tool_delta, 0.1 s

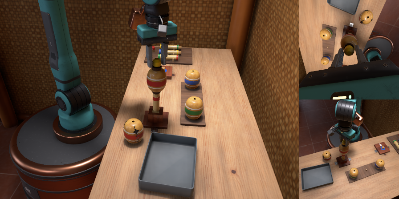R 23 375 761, 0 100 0, -93 0 -36, 36. Camera 616, 0 56 83, 100 0 0

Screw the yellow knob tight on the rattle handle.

R500500499500500498464
